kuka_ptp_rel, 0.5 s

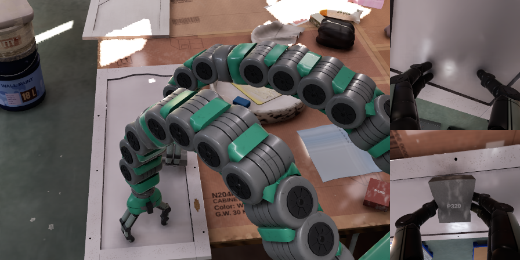R joints -17 20 0 12 6 21 -126, 759 39 73, 10 12 -99, -79 62 0, 53, tips 0 -36 146, 12 34 147, -12 33 147. L joints 0 14 4 24 -9 14 79, 615 244 26, 0 1 -100, -23 -97 -1, 84, tips 0 51 146, 12 -50 146, -12 -50 146. Camera -193 755 1196, 58 -49 -66, -65 -76 -1

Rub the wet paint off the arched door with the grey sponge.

R: PTP_REL {A1 4.86, A2 -1.35, A3 2.46, A4 -0.15, A5 -2.90, A6 1.22, A7 2.20}
R: GRIP(37.4)
